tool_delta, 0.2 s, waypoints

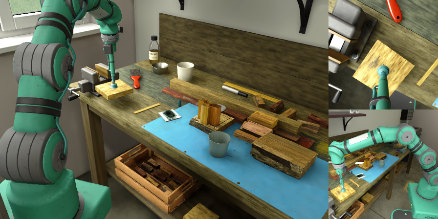R -215 541 1153, 0 100 0, 99 0 -14, 0. Camera 1429, 0 49 87, 100 -1 0

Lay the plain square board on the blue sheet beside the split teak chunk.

R501500499500500500500
